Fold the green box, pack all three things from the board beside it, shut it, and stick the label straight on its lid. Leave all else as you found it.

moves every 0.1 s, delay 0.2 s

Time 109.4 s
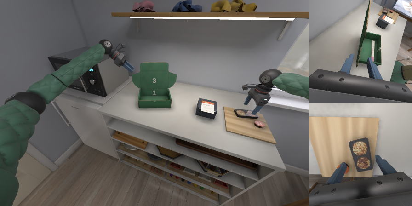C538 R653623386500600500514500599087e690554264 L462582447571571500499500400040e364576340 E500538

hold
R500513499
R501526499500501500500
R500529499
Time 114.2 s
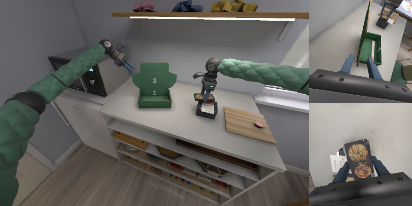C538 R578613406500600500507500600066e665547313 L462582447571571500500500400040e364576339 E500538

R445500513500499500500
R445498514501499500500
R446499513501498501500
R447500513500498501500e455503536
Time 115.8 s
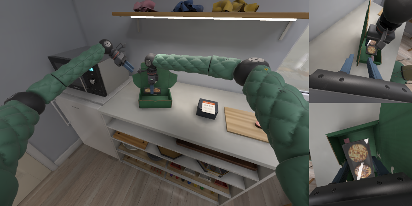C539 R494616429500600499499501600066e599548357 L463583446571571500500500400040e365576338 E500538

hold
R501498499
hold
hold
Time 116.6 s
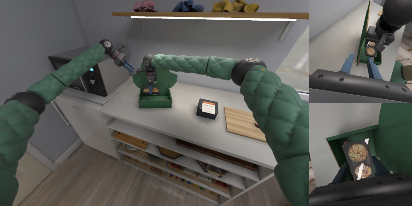C539 R494616429500600500499500600066e599548357 L463583446571571500500500400040e365576338 E500538

hold
R500519499
R501538499
R501543499e490527503
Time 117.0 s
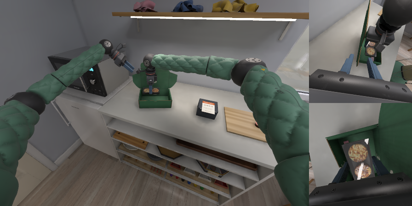C538 R494618429500600500499500600066e599550357 L463583446571571500499500400040e365576339 E500538

R501534500e490521503 Le509504505
R501525499e489518503
R501517498500500500509
R502510498
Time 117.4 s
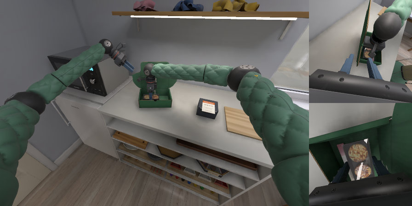C539 R494633429500600500499500600066e597556357 L463582446571571500500500400040e365576338 E500538

hold
hold
R501495499
R501476499
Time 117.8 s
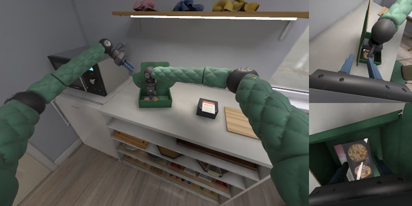C539 R494636429500600500499500600075e597558357 L463582446571571500499500400040e365576339 E500538

R503454499e498483501 Le509503505
R512444498e506478498
R523450495e516480494
R538468489e528488490
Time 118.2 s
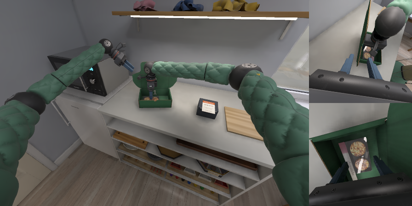C539 R496622429500600500499500600075e600551356 L463582446571571500499500400040e365577338 E500538

R549482484
R553492481
R553496479e542502481
R552499477e543503478
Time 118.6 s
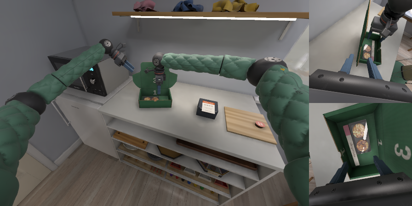C538 R514612423500600500499500600075e618546350 L463582446571571500499500400040e365576339 E500538

R554498476500500500500e543503476
R552499477e539504476
R554498478 Le508499505
R553499478
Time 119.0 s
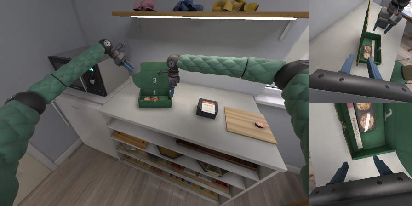C538 R535612414500600501499499600075e637545338 L463582446571571500499500400040e365576339 E500538

R554498477500500500497
R552499477500500500497
R553498478
R553499477e532505467
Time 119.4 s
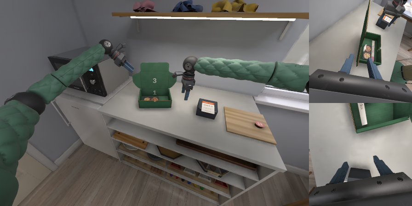C538 R557612405500600501499499600072e655546324 L462582447571571500499500400040e364576339 E500538

R551499477e529504467
R552498477e528503465
R552499478e525505466
R553497478e525503463
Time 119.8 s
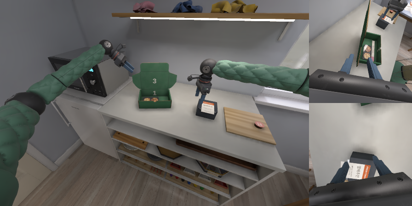C538 R579613396500600501499499600072e670548307 L462582447571571500499500400040e364576339 E500538

R552497477
R551498477
R551498478
R552498477
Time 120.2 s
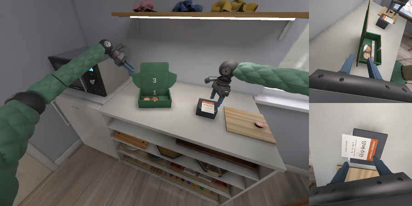C538 R600612387500600501499499600072e681549288 L462582447571571500499500400040e364576339 E500538

R552497477e516503462
R551498478
R553499478
R550503478
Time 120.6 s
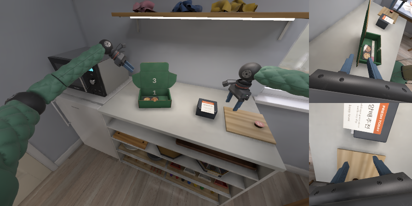C538 R625613377499600501499499600072e689551269 L462583447571571500499500400040e364577340 E500538

R551507478
R549513479
R549518479
R544518481
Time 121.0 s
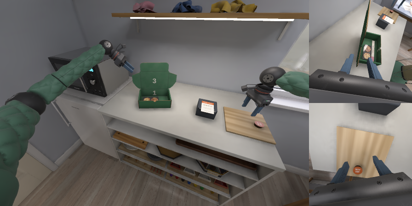C538 R644616370500600500499500600072e693554252 L462583447571571500499500400040e364577340 E500538

R539517483
R523509489
hold
hold
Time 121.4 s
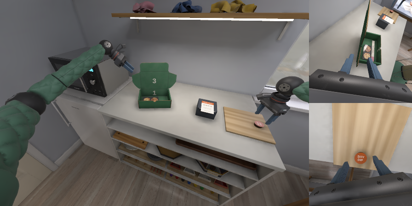C538 R660623363499600500499500600072e694556241 L462583448571571500499500400040e364577340 E500538

R498498500
hold
hold
R499498498
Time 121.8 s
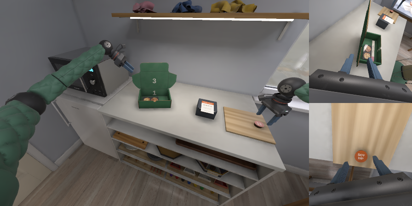C538 R660623363500600500499500600072e695556241 L462583448571571500499500400040e364577340 E500538

hold
R498498499
hold
hold
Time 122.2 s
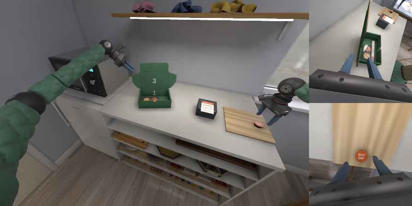C538 R660623363500600500499500600072e694556241 L462583448571571500499500400040e364577340 E500538

hold
R500510499
R501522500
R501525500
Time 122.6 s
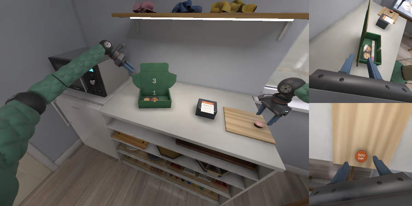C538 R660625363500600500499500600072e695556241 L462583448571571500499500400040e364577340 E500538

R500520499
R499515498
R499510498
R499505499
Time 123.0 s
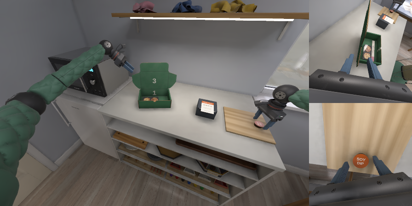C538 R660635363500600500499500600072e694557242 L462583447571571500499500400040e364577340 E500538

hold
hold
R499497499500500500497
hold
hold
